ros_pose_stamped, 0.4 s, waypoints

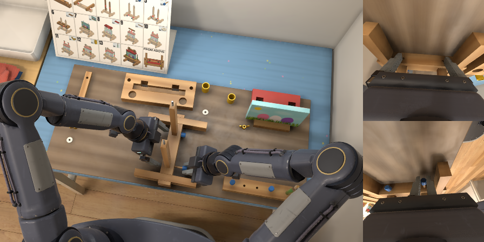R 367 -52 31, 0 54 -84, -100 1 0, 14. L 423 44 39, -1 -46 -89, 100 -2 0, 110. Base. Camera 110 -91 1166, 34 7 -94, 18 -98 -1
right_pose: {position: {x: 0.3667, y: -0.0515, z: 0.0314}, orientation: {x: -0.676, y: 0.682, z: 0.198, w: 0.197}}
right_gripper: {position: 0.0143}
left_pose: {position: {x: 0.4227, y: 0.0440, z: 0.0392}, orientation: {x: 0.693, y: 0.681, z: -0.170, w: 0.168}}
left_gripper: {position: 0.1100}
base: {forward: 0.0000, left: 0.0000, turn_left: 0.000}

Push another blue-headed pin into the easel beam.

right_pose: {position: {x: 0.3670, y: -0.0229, z: 0.0316}, orientation: {x: -0.676, y: 0.682, z: 0.198, w: 0.197}}
right_gripper: {position: 0.0133}
left_pose: {position: {x: 0.4229, y: 0.0440, z: 0.0391}, orientation: {x: 0.693, y: 0.680, z: -0.170, w: 0.168}}
